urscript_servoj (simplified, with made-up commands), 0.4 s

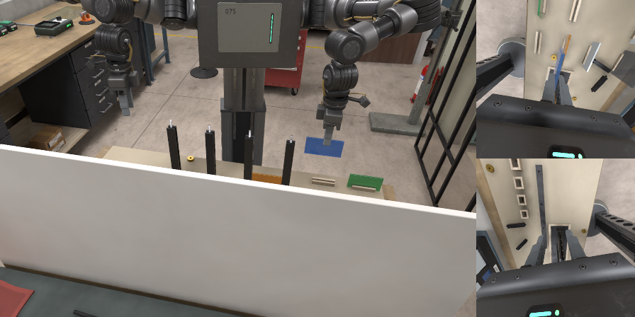R joints 131 56 -125 128 -77 17 67, 409 -379 1185, 0 0 -100, -100 0 0, 40. L joints 109 31 -114 114 -71 9 67, 486 225 1112, 1 0 -100, 97 -24 0, 5. Torso joints 886. Base. Camera 1350 -84 1722, -79 3 -62, 3 100 1
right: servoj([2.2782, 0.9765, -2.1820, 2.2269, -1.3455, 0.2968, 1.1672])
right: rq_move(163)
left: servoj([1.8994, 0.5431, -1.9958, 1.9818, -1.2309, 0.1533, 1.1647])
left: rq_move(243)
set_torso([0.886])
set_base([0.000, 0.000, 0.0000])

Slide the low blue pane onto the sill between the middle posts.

right: servoj([2.2793, 0.9765, -2.1816, 2.2259, -1.3462, 0.2983, 1.1662])
left: servoj([2.0288, 0.3383, -1.9201, 2.0208, -1.2111, 0.3061, 1.4213])
left: rq_move(255)
set_base([0.000, 0.000, -0.0001])
